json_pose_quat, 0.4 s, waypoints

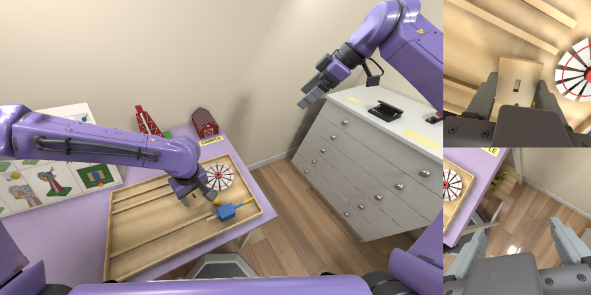R 572 -288 267, 20 39 -90, 89 -46 0, 94. L 337 83 53, 0 0 -100, 59 -81 0, 55. Base. Camera 128 -2 515, 67 -2 -74, -3 -100 0
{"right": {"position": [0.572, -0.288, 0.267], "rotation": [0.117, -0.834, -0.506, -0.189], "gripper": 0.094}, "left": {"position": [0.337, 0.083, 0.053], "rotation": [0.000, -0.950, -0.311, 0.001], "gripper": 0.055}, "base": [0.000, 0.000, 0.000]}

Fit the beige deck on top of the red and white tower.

{"right": {"position": [0.572, -0.288, 0.266]}, "left": {"position": [0.401, 0.135, 0.113], "rotation": [0.064, -0.993, -0.096, -0.039], "gripper": 0.045}}
